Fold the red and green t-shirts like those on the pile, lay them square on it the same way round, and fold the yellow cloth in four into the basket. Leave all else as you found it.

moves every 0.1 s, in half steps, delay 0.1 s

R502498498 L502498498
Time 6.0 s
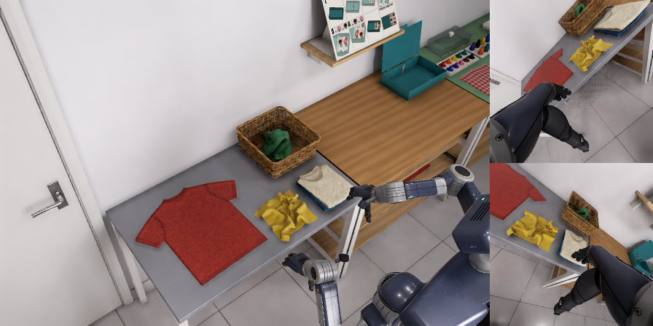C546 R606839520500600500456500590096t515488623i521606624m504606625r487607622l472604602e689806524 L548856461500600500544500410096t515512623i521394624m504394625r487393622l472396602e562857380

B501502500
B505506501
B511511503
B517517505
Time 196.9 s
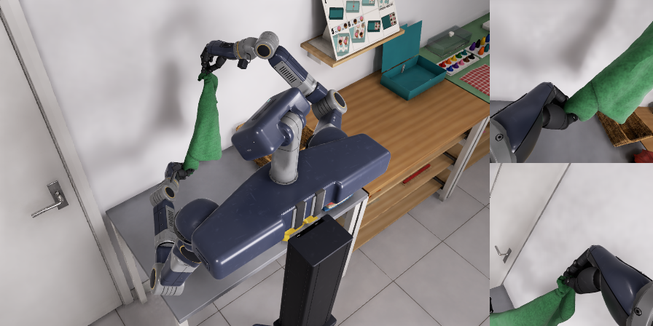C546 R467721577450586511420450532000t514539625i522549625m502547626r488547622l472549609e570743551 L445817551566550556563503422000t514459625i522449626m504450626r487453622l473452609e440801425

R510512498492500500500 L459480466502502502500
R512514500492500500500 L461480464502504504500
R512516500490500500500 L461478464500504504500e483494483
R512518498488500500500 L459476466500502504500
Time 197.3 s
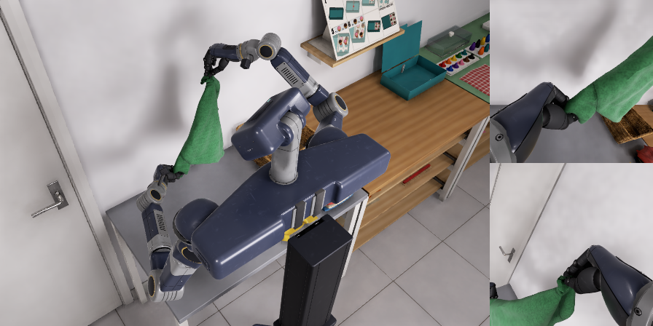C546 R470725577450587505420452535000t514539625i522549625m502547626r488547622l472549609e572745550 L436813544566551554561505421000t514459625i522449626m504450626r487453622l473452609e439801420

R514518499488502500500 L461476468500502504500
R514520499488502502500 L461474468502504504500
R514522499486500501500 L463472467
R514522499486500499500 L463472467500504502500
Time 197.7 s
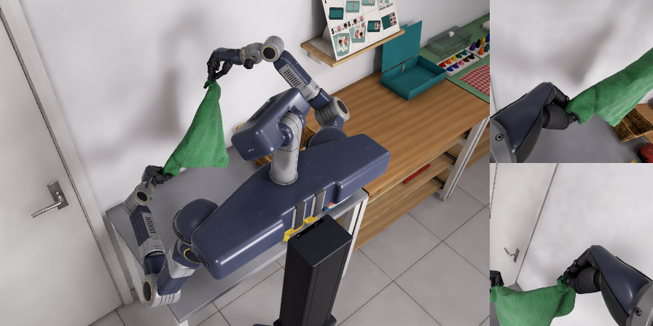C546 R472730577450586497420455541000t514539625i522549625m502547626r488547622l472549609e573750549 L427808537566553554559507420000t514459625i522449626m504450626r487453622l473452609e437800417

R516524499486502499500 L465472469500504504500
R516526499486502501500e512518492 L465470469502504504500
R514528497486502501500e514520491 L465468469502504504500
R516528497486502501500 L465466469500504504500
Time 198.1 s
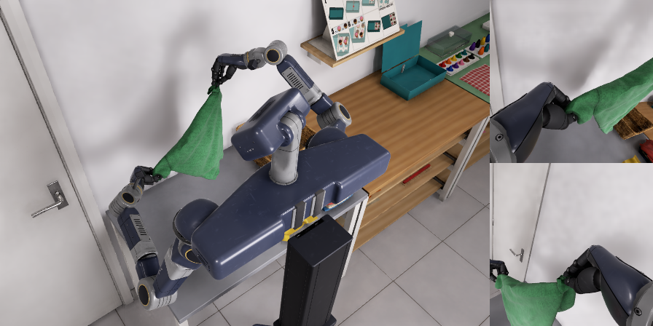C546 R475736577449585488421459546000t514539625i522549625m502547626r488547622l472549609e576754547 L419802531566554552557509418000t514459625i522449626m504450626r487453622l473452609e434798415

R516530497486502499500 L467464469500504504500
R514532497486502499500 L469464469502504506500e472482489
R514534495486502501500 L471464471502506506500
R514538495486504501500 L471462471500506504500
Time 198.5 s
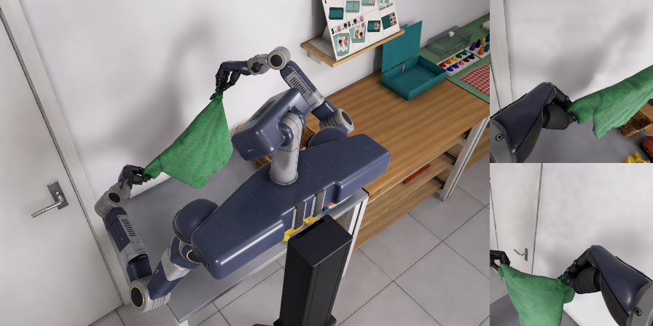C546 R478743576448583480422464552000t514539625i522549625m502547626r488547622l472549609e578760544 L412794525565557550554512416000t514459625i522449626m504450626r487453622l473452609e429795412

R516540495486504501500 L471460471500504504500
R516542495486504501500 L473458471500504506500
R516544493484506501500 L477456473500504506500
R514546493486506501500e513530478 L477456473502504506500
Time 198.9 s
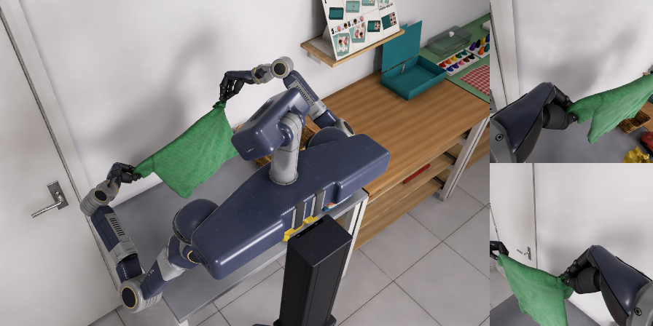C546 R481752575446580472425470558000t514539625i522549625m502547626r488547622l472549609e580768540 L406785519565560548550514415000t514459625i522449626m504450626r487453622l473452609e423791411

R516546495486506501500 L477456473502504504500
R516546493486506501500 L479454475500504504500
R514546493486506501500 L481456477500504506500
R512544492488504502500 L485460479500504506500
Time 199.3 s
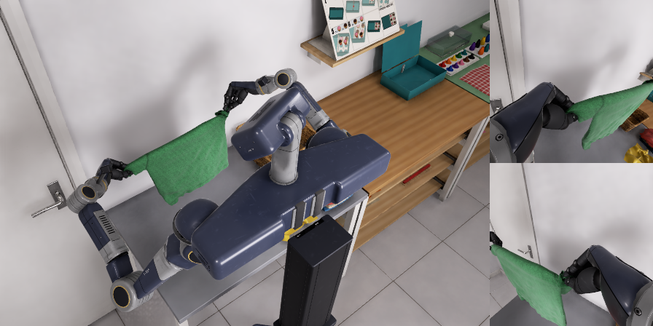C546 R484763574444576466428475565000t514539625i522549625m502547626r488547622l472549609e583775534 L401776514563562546547516413000t514459625i522449626m504450626r487453622l473452609e418786410

R512536494490504500500 L489466484
R510526496492504500500 L491472486502502502500e484482495
R508518496 L494482490
R506510496498502500500 L496490492
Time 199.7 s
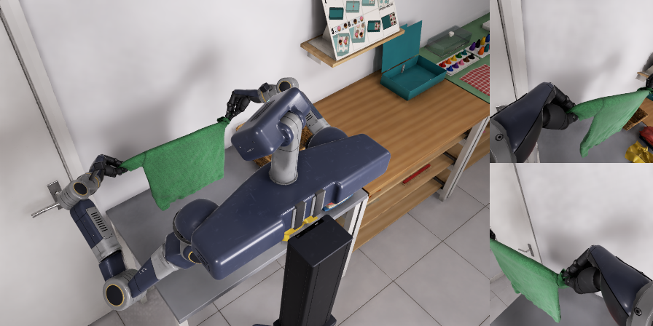C546 R486769573442573463430479568000t514539625i522549625m502547626r488547622l472549609e583779530 L399770511563563545546517413000t514458624i522449626m504450626r487453622l473452609e415783408

R504504498
L500496498
hold
L500498498500500502500
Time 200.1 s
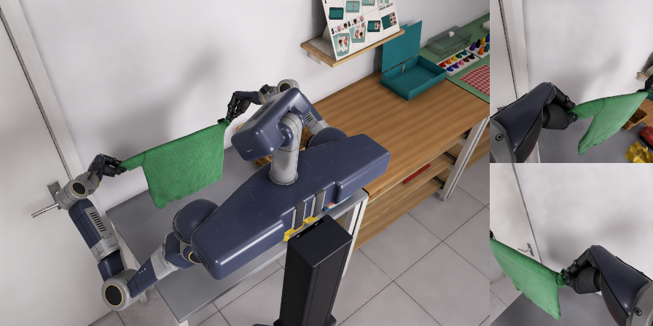C546 R486770573442573463430479569000t514539625i522549625m502547626r488547622l472549609e583780530 L399770511563563545546517413000t514458624i522449626m504450626r487453622l473452609e415782409

hold
L502498496
hold
R502498498
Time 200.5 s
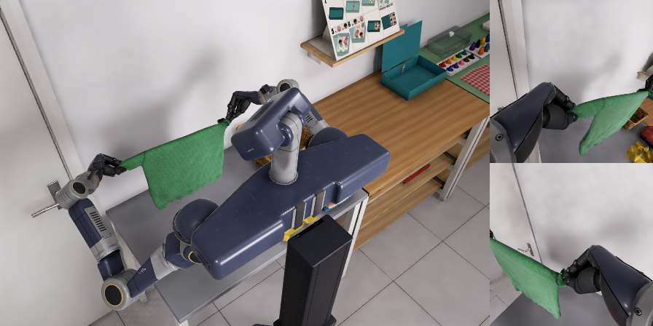C546 R486770573442573463430479568000t514539625i522549625m502547626r488547622l472549609e583780530 L399770511562564545546518413000t514458624i522449626m504450626r487453622l473452609e415782408

hold
hold
hold
hold
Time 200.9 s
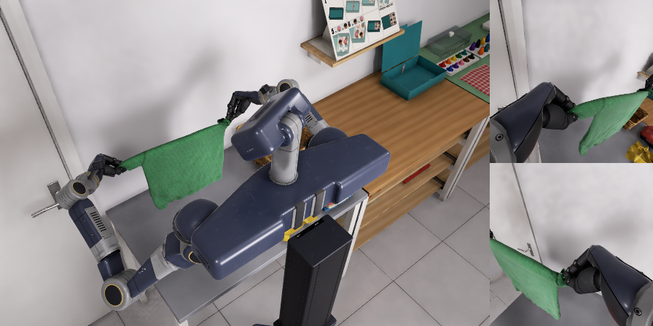C546 R486770573442573463430479568000t514539625i522549625m502547626r488547622l472549609e583780530 L399770511562564545546518413000t514458624i522449626m504450626r487453622l473452609e415782408

hold
hold
hold
R500498500 L498496500
R498496504 L496496502
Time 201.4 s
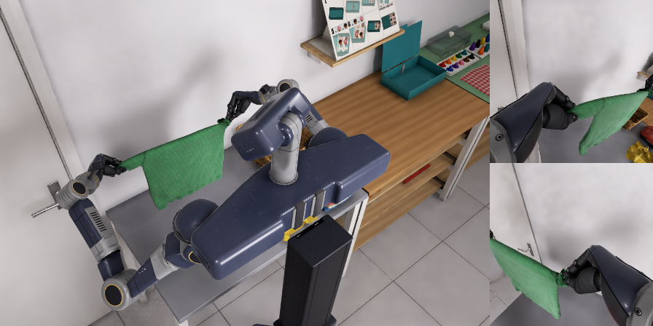C546 R486770573442573463430479568000t514539625i522549625m502547626r488547622l472549609e583780530 L399769511562564545546518413000t514458624i522449626m504450626r487453622l473452609e415782409

R494494508 L492494506
R489492514 L488492512
R483490517498500500500e489480522 L483490517
R479488523e485476525 L479488521
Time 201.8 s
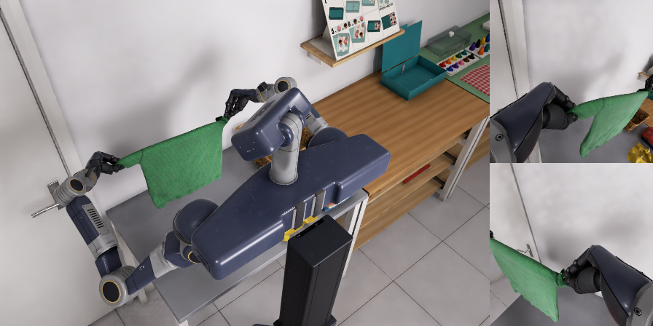C546 R483768576442573463430480569000t514539625i522549625m502547626r488547622l472549609e581777533 L396768514562564545545518413000t514458624i522449626m504450626r487453622l473452609e413780411

R477486527e479476525 L475486525500500502500
R475484527500500502500e475478525 L473484527
R473484527e473476525 L473484527
R473484529e471476525 L473484527
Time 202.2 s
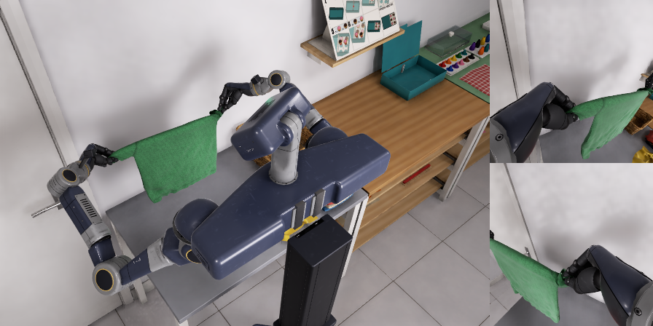C546 R477766582442572462430480568000t514539625i522549625m502547626r488547622l472549609e576772538 L390765520562564545545518412000t514458624i522449626m504450626r487453622l473452609e408774417

R475482529500502500500e471474525 L473484527502500502500
R475484529498502500500e471474523 L473484527
R475484529e469472521 L475482527500500502500
R475484529 L475484527
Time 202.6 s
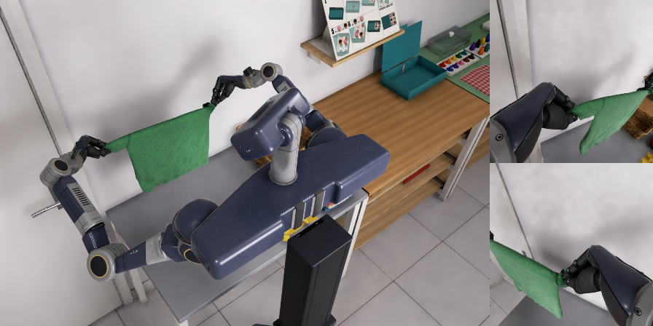C546 R470762589442572461430481569000t514539625i522549625m502547626r488547622l472549609e570766543 L384762527562565545544518412000t514458624i522449626m504450626r487453622l473452609e405767424

R475484527 L473484527500500502500
R473486527 L473484527
R473484529498500502500 L473484527
R475484529 L475486527
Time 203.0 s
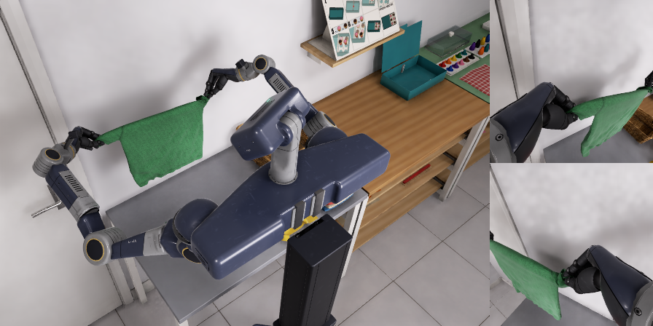C546 R464759596442571461430481569000t514539625i522549625m502547626r488547622l472549609e562760547 L377759534561565544544518412000t514458624i522449626m504450626r487453622l473452609e403760432

R477486525 L477484525500500502500
R479486523 L479486521
R483488517500502500500 L481488515
R488490512 L488490512502500502500
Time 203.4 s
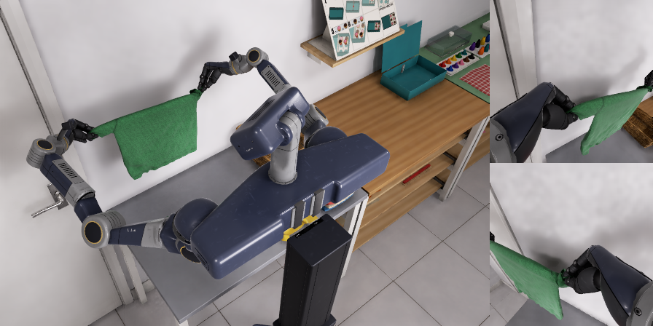C546 R459757602441571460430481569000t514539625i522549625m502547626r488547622l472549609e555755549 L372757539561566544544518412000t514458624i522448626m504450626r487453622l473452609e403752440

R494494508 L494492508
R498494506 L496494504
hold
hold
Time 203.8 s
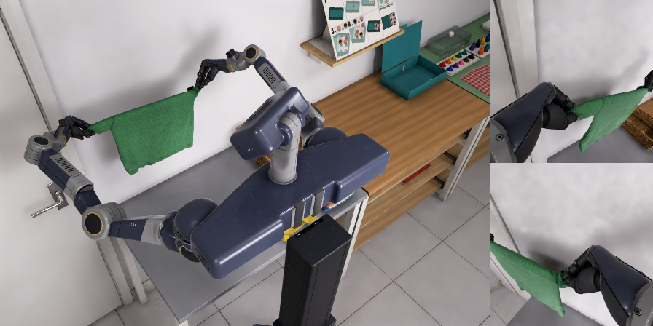C546 R457756603441571460431481570000t514539625i522549625m502547626r488547622l472549609e553753550 L370756541561566544543519412000t514458624i522449626m504450626r487453622l473452609e403749442

hold
hold
hold
hold
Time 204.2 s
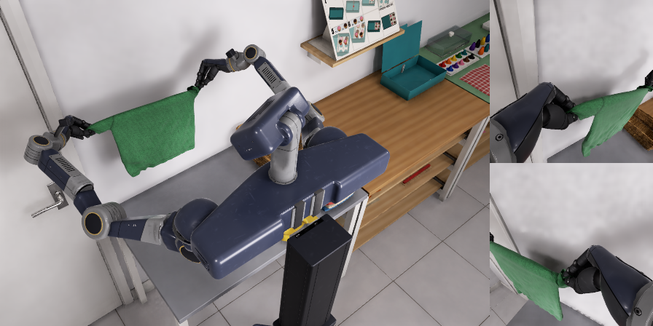C546 R457756603441571461431481570000t514539625i522549625m502547626r488547622l472549609e553753550 L370756541561566544543519412000t514458624i522449626m504450626r487453622l473452609e403749442

hold
R502506498e498500502 L502504496e500500502
R504516498e498510502 L502514496e500510502
R504526498e496524500 L502526496e500522504
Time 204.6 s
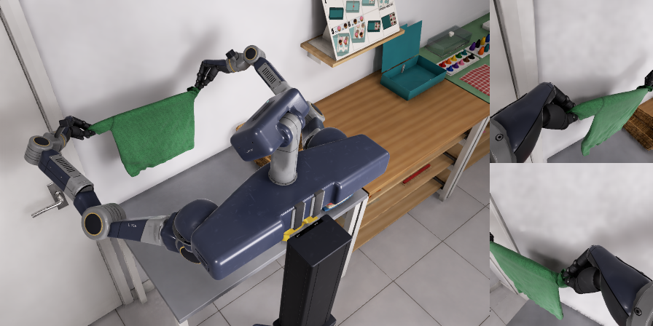C546 R457759603441571461431481570000t514539625i522549625m502547626r488547622l472549609e554755550 L370758541561566545544520412000t514458624i522448626m504450626r487453622l473452609e403751442

R502534496e494534500 L504534496e502532506
R502544496e494542500 L502544496e502540506
R502552498e494546498 L502552496e504546506
R504552498e494548498 L504554496e504546506
